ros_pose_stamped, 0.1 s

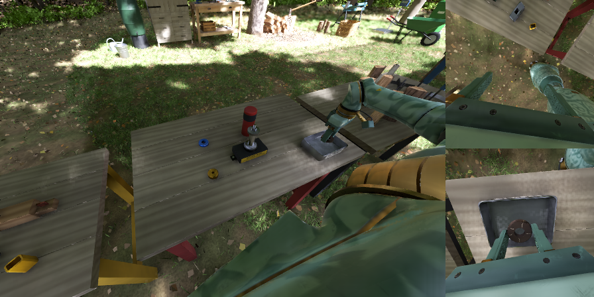R 281 -699 70, -1 1 -100, 3 100 1, 48. L 332 482 446, 0 0 -100, 0 -100 0, 110. Base. Head -34 49. Camera 154 -44 532, 54 -37 -75, -56 -83 0
right_pose: {position: {x: 0.2806, y: -0.6986, z: 0.0703}, orientation: {x: -0.016, y: -1.000, z: -0.003, w: 0.004}}
right_gripper: {position: 0.0481}
left_pose: {position: {x: 0.3319, y: 0.4821, z: 0.4464}, orientation: {x: 1.000, y: 0.000, z: -0.002, w: 0.000}}
left_gripper: {position: 0.1100}
base: {forward: 0.0000, left: 0.0000, turn_left: 0.000}
head: {pan: -0.600, tilt: 0.851}

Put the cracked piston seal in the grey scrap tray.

right_pose: {position: {x: 0.2793, y: -0.7013, z: 0.0398}, orientation: {x: -0.015, y: -1.000, z: -0.003, w: 0.002}}
right_gripper: {position: 0.0353}
left_pose: {position: {x: 0.3320, y: 0.4822, z: 0.4464}, orientation: {x: 1.000, y: 0.000, z: -0.002, w: 0.000}}
base: {forward: 0.0000, left: -0.0001, turn_left: 0.000}
